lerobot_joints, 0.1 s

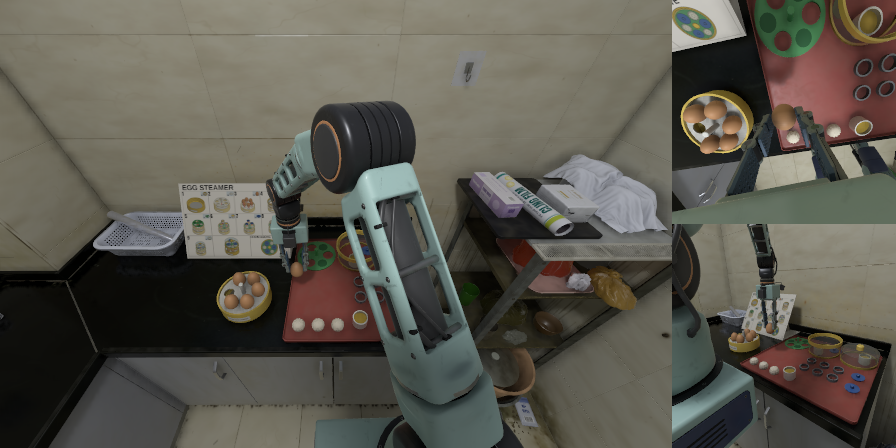R joints -22 40 8 93 -7 48 29, 506 247 160, -1 0 -100, 6 -100 0, 40. Torso joints 384. Base. Camera 4 133 763, 75 -2 -66, -2 -100 0
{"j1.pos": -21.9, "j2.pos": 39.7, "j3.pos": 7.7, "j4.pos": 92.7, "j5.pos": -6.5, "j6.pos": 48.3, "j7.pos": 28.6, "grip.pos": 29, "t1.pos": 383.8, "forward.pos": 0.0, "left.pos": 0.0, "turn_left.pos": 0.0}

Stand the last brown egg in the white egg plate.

{"j1.pos": -27.2, "j2.pos": 42.3, "j3.pos": 7.8, "j4.pos": 87.1, "j5.pos": -6.4, "j6.pos": 51.2, "j7.pos": 33.4, "grip.pos": 27, "t1.pos": 383.9, "forward.pos": 0.0, "left.pos": -0.2, "turn_left.pos": 0.0}
